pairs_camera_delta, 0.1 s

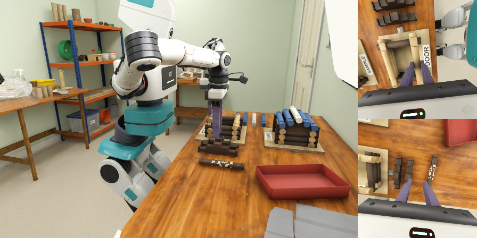R 141 48 850, 2 96 30, -30 29 -91, 40. L 168 -27 1104, 2 96 29, -95 -7 30, 23. Base. Camera 404, -2 -96 -29

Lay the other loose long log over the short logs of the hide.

R: position x=+0 y=+0 z=+0 | L: position x=+1 y=+2 z=+1 rotation rx=+0.0 ry=+0.1 rz=+0.0 grip=-6 | base forward=+0 left=+0 turn_left=+0.0
